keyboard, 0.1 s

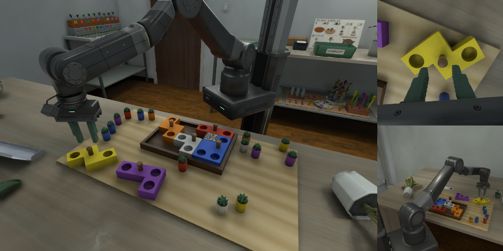R -308 353 471, 1 100 0, -100 1 -2, 35. Base. Camera 454, 0 54 84, 100 0 0

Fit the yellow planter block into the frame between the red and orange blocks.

> a1 f1
